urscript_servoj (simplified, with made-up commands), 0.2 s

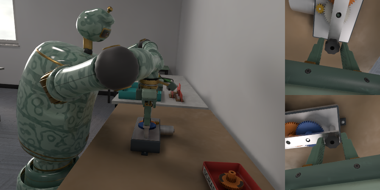R joints 136 50 -100 131 -105 106 -135, 430 -186 122, 0 0 -100, 1 -100 0, 36. L joints 137 16 -102 111 -95 93 145, 449 18 120, 0 0 -100, -99 12 0, 36. Torso joints 130. Base. Camera 392 -892 383, 2 97 -23, 100 -1 5
right: servoj([2.3668, 0.8763, -1.7426, 2.2799, -1.8262, 1.8425, -2.3582])
right: rq_move(172)
left: servoj([2.3882, 0.2854, -1.7730, 1.9421, -1.6578, 1.6234, 2.5306])
left: rq_move(171)
set_torso([0.130])
set_base([0.000, 0.000, 0.0000])

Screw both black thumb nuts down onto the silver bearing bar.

right: servoj([2.3656, 0.8770, -1.7422, 2.2823, -1.8267, 1.8419, -2.3560])
right: rq_move(255)
left: servoj([2.3894, 0.2860, -1.7719, 1.9435, -1.6567, 1.6243, 2.5326])
left: rq_move(255)
